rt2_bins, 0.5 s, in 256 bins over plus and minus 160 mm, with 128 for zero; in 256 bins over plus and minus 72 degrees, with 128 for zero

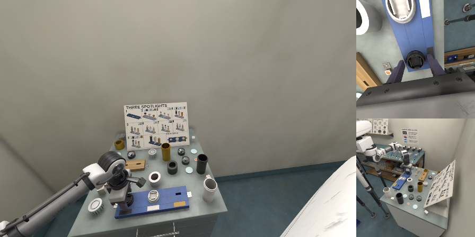R 579 19 937, 1 1 -100, -93 37 0, 59. Base. Camera 249 -44 1486, 75 -42 -51, -49 -87 0

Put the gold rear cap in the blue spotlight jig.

0 152 133 155 127 128 128 118 128 128 128
